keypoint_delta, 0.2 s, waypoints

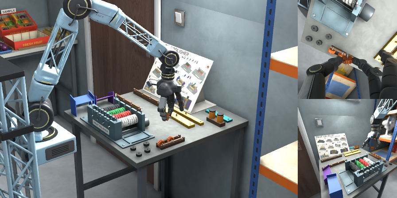R 82 970 2051, -1 100 -2, 46 2 89, 25, tips 0 -26 176, 30 99 174, 0 22 178, -30 98 175. Base. Camera 1104, 0 40 92, 100 0 0

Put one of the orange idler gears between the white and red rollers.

R436497512514500509486500487t500508497i500496502m500488496r500498501 B500500500
